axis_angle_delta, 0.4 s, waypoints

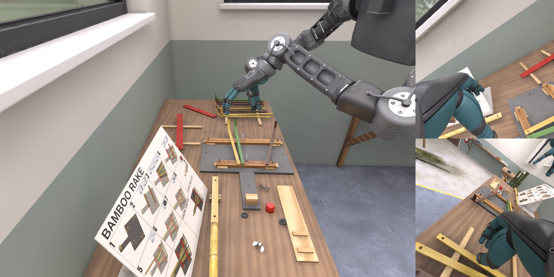R 355 -384 64, 0 0 -100, 18 98 0, 17, tips 15 31 124, 24 63 125, 6 63 125, -10 40 66. L 548 60 281, 0 0 -100, -100 0 0, 96, tips 15 12 123, 21 -106 124, 4 -106 125, -13 -107 122. Base. Camera 774 815 650, -12 -84 -54, -99 14 0

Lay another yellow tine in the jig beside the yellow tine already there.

right position: 0.0 -0.1 -5.3; rotation: -0.94 -0.32 -0.09 0.5; gripper: 1.7; thumb: 0.0 0.0 0.0; index: 0.0 0.0 0.0; middle: 0.0 0.0 0.0; ring: 0.0 0.0 0.0
left position: 0.0 0.0 0.0
base: 0.0 0.0 0.0
